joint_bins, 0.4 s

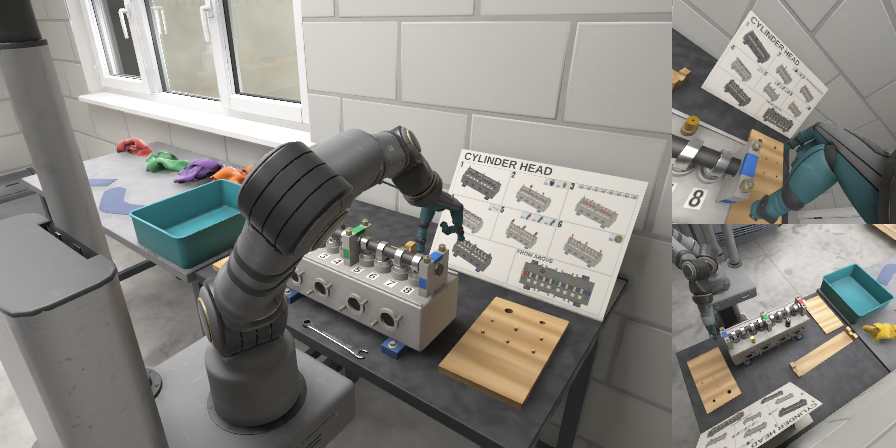R joints -70 -40 -65 127 -69 52 59, 430 -93 1018, 0 0 -100, 92 -40 0, 51, tips 13 -4 104, 13 83 106, 5 37 62. Torso joints 524. Base. Camera -247 -466 1433, 66 61 -44, 66 -75 -5

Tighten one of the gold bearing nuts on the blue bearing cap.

127 94 128 129 133 126 63 76 128 140 119 128 116 118 128 128 128 128 128 128 128
